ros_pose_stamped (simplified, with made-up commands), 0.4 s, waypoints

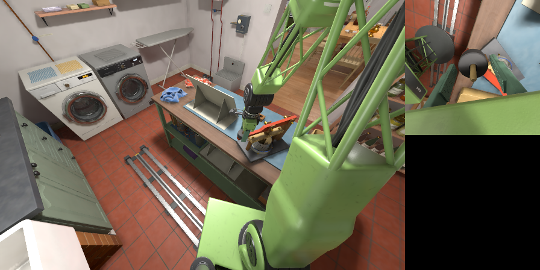R 502 115 219, 1 0 -100, 99 10 1, 70. Base. Camera 15 213 766, 61 15 -78, 24 -97 0
pose: {position: {x: 0.5020, y: 0.1154, z: 0.2192}, orientation: {x: 0.670, y: 0.743, z: 0.002, w: 0.003}}
gripper: {position: 0.0703}
base: {forward: 0.0000, left: 0.0000, turn_left: 0.000}

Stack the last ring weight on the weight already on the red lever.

pose: {position: {x: 0.5273, y: 0.1112, z: 0.2821}, orientation: {x: 0.673, y: 0.740, z: 0.003, w: 0.004}}
gripper: {position: 0.0743}
base: {forward: 0.0001, left: 0.0000, turn_left: 0.000}
